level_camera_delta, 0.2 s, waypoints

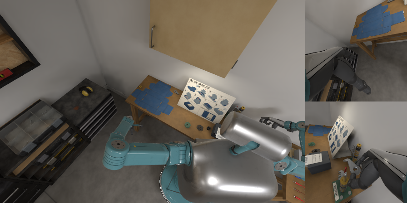R 890 944 442, -45 89 -9, -20 0 98, 17, tips 18 24 107, 17 67 108, 7 45 62. L -124 958 425, 3 98 -17, 22 -17 -96, 96, tips 15 12 123, 21 -106 124, 4 -106 125. Base. Camera 1149, 3 82 57, 100 -4 0

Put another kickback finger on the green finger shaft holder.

R486505490500500500485t501512495i503486493m500500500 L500500501 B500500500
